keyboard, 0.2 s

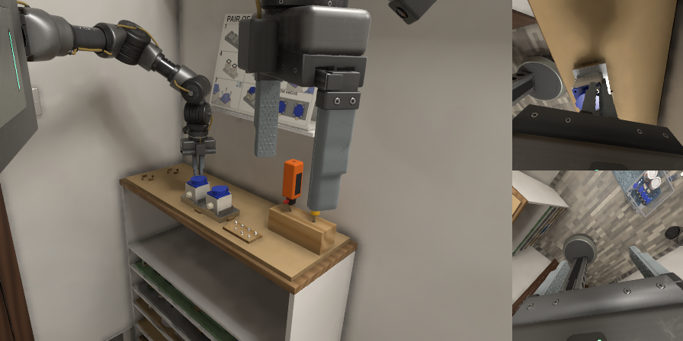R 34 103 292, 0 100 0, 32 0 -95, 110. L -177 456 1162, 0 100 0, 93 0 36, 8. Base. Camera 570, 2 35 94, 100 -5 0

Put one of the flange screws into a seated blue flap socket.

L> f2 x8
